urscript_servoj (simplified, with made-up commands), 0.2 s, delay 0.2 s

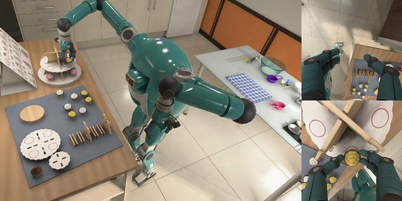R joints 65 109 -57 116 -76 78 -5, 355 -441 134, 1 0 -100, -85 -53 0, 37, tips 0 -28 145, 12 26 146, -12 27 146. L joints 106 112 -66 123 -60 103 40, 298 380 288, 1 1 -100, 100 1 1, 60, tips 0 39 145, 12 -38 146, -12 -37 146. Torso joints 469. Base. Camera 721 754 981, -50 -53 -69, -80 58 13
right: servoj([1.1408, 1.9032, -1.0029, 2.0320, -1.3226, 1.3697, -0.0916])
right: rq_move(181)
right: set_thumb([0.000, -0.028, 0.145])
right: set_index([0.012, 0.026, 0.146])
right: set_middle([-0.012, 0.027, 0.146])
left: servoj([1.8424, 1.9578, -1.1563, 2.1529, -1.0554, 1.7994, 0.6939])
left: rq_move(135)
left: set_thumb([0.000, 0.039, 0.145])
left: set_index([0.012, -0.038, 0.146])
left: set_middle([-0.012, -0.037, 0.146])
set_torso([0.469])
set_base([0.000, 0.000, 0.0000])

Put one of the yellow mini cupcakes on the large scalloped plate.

right: servoj([1.1267, 1.8960, -1.0114, 2.0343, -1.3367, 1.3493, -0.0874])
right: rq_move(189)
right: set_thumb([0.000, -0.025, 0.144])
right: set_index([0.012, 0.025, 0.146])
right: set_middle([-0.012, 0.024, 0.146])
left: rq_move(134)
left: set_thumb([0.000, 0.039, 0.146])
left: set_index([0.012, -0.038, 0.147])
left: set_middle([-0.012, -0.038, 0.146])
set_base([0.000, 0.000, -0.0003])
